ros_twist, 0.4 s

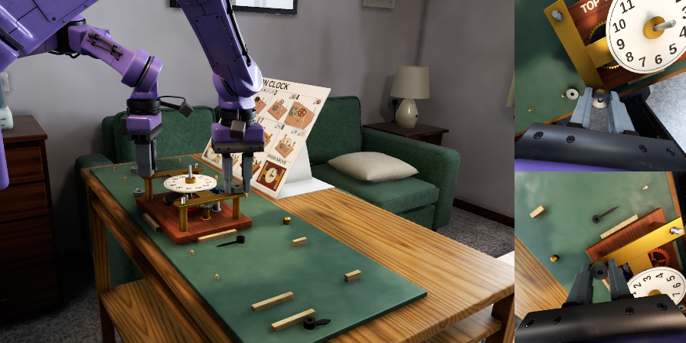R 519 -112 894, 0 0 -100, -94 33 0, 27. L 401 78 894, 0 0 -100, -57 -82 0, 27. Base. Camera 109 -820 1179, 52 80 -30, 84 -54 3

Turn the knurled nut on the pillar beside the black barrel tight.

right_twist: {linear: {x: 0.000, y: 0.000, z: 0.000}, angular: {x: 0.00, y: 0.00, z: 0.00}}
right_gripper: {position: 0.042}
left_twist: {linear: {x: 0.000, y: 0.000, z: 0.000}, angular: {x: 0.00, y: 0.00, z: 0.00}}
left_gripper: {position: 0.037}
cmd_vel: {linear: {x: 0.000, y: 0.000}, angular: {z: 0.000}}
